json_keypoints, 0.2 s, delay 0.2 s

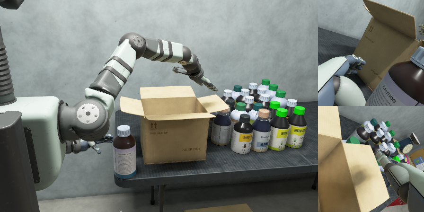R 474 -664 314, 0 0 -100, 54 -84 0, 25, tips 49 87 62, 22 121 81, 3 127 88, -15 121 82. L 395 -236 133, -37 -91 -18, -92 38 0, 81, tips 13 26 94, 18 -104 94, 3 -105 95, -11 -105 93. Camera -624 -305 729, 91 -14 -38, -15 -99 1
{"right": {"points": [474.3, -663.7, 434.3, 462.3, -645.3, 314.2, 486.5, -683.0, 314.3], "thumb": [48.5, 86.7, 62.4], "index": [22.4, 120.7, 81.4], "middle": [3.2, 127.4, 87.8], "ring": [-14.8, 121.5, 82.1]}, "left": {"points": [439.6, -127.3, 153.7, 348.1, -217.3, 132.5, 441.1, -255.6, 132.6], "thumb": [12.6, 26.3, 93.6], "index": [17.6, -104.3, 94.2], "middle": [3.3, -105.0, 95.4], "ring": [-10.6, -105.2, 92.6]}}

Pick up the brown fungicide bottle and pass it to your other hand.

{"right": {"points": [462.2, -585.1, 497.3, 451.5, -571.8, 376.5, 484.1, -600.9, 378.4], "thumb": [44.6, 88.2, 62.4], "index": [22.4, 120.2, 81.8], "middle": [3.2, 130.0, 84.2], "ring": [-14.9, 121.6, 82.0]}, "left": {"points": [423.6, -163.8, 145.9, 332.5, -254.2, 124.4, 425.6, -292.2, 124.6], "thumb": [12.6, 24.6, 94.6], "index": [17.6, -102.7, 95.6], "middle": [3.3, -103.6, 95.4], "ring": [-10.7, -105.2, 92.6]}}
